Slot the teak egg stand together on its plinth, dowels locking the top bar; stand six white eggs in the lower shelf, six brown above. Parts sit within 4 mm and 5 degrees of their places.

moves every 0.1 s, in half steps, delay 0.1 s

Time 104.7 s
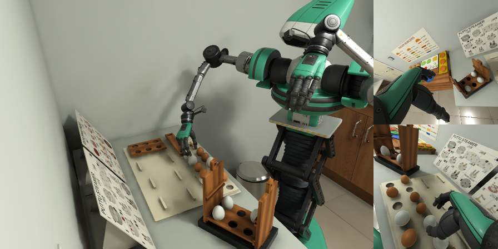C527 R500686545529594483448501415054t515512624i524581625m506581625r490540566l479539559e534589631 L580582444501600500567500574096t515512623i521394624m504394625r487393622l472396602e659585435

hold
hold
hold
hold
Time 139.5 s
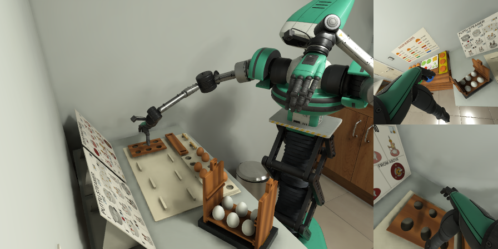C527 R435691589486599498461497592096t515464607i521629607m504629609r488625608l468620589e522617606 L580582443501600500567500574096t515512623i521394624m504394625r487393622l472396602e658585436

R504534494t500506504i499497502m500498501
R505548493t500501501i500499501m500499500
R504546494t500505504i500497502m500498501
R504540498t500499500i500500501m500499502r500499501l500499502
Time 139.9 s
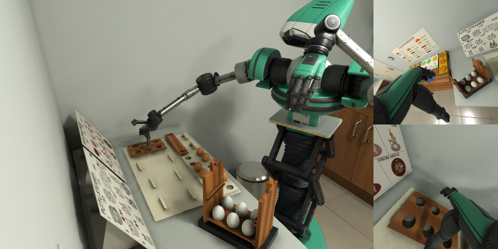C527 R435698588487599498461497592096t515467608i521628608m504629609r487628607l470623586e522621603 L580582443501600500567500574096t515512623i521394624m504394625r487393622l472396602e658585435

R502536499t500502503i500497503m500496504r500496504l501497504
R502526499t500502502i500497503m500496504l501496505
R500510500t500503503i500496504m500495504r500496504l501495505
Rt500503502i500496504m500495504r500495504l501495505
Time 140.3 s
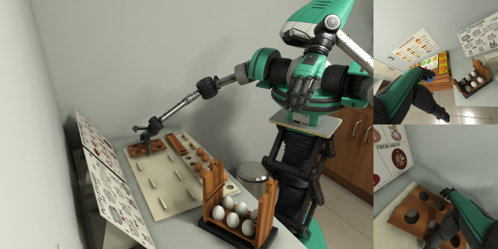C527 R436705588487599498461497592096t515469611i521625611m504625612r487625610l471620589e523623600 L580582443501600500567500574096t515512623i521394624m504394625r487393622l472396602e659585435

Ri500495504m500495504r500494504l501495505
Rt500502501i500493504m500495503r500494504l500495504
Rt500502501i500493504m500495503r500495504l500495504
R500500500i500495503m500495503r500495503l500496503
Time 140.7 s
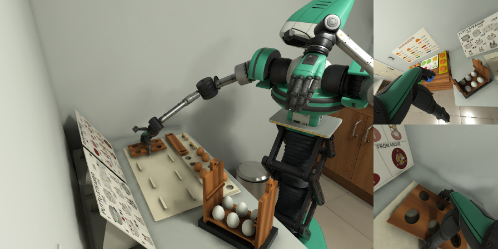C527 R436705588486599498461497592096t516472614i521618617m504618618r488617615l472612597e523623600 L580582443501600500567500574096t515512623i521394624m504394625r487393622l472396602e658585435

Rt500502501i500501500m500496503r500494503l500495503
Rt500501501m500496503r500494503l500496503
Rt500498499m500496503r500499500l500496503
Ri500501499m500495503l500496503
